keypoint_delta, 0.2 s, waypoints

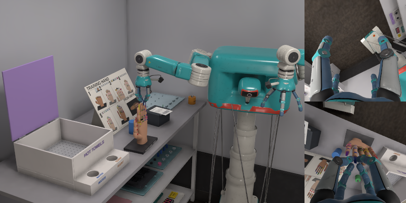R -43 677 1787, -1 100 -1, -78 -1 -62, 13, tips 0 -13 124, 13 0 123, 0 13 123, -13 0 123. L 523 574 1433, 0 100 0, -96 0 29, 126, tips 0 73 123, 73 0 123, 0 -73 123, -73 0 123. Base. Camera 921, 0 36 93, 100 0 0

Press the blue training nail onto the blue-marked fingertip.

R500500500491500494508500507t500506500i495500500m500494500r505500500 L500500500499500500499500500
